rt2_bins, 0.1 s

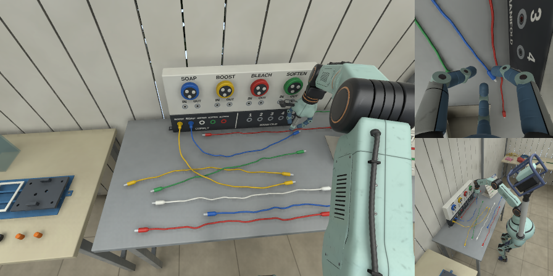R 602 -245 86, 8 2 -100, 74 -68 5, 31, tips 0 -23 147, 20 11 147, -20 12 147. Base. Head -6 49. Camera 51 201 676, 66 -7 -75, -10 -99 0

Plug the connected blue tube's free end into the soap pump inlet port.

0 131 125 121 128 128 128 200 128 128 128 128 128 128 128 128 128 128 128 128 128 128
